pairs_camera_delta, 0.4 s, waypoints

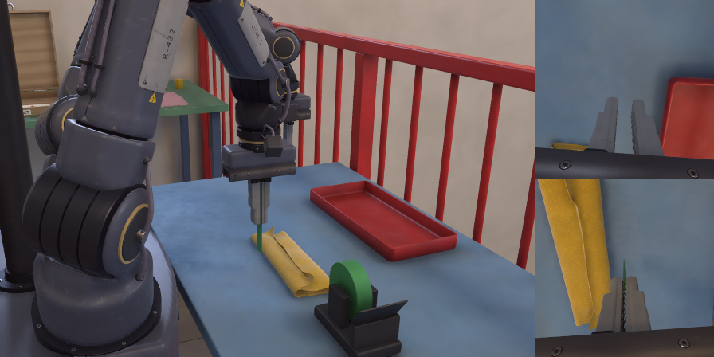R -14 61 933, 0 94 34, -94 11 -32, 2. L 29 -56 1198, 0 94 34, 94 -12 33, 13. Base. Camera 474, 0 -94 -34

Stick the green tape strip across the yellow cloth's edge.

R: position x=+22 y=+20 z=+14 grip=-2 | L: position x=+0 y=+0 z=+0 | base forward=+0 left=+0 turn_left=+0.0
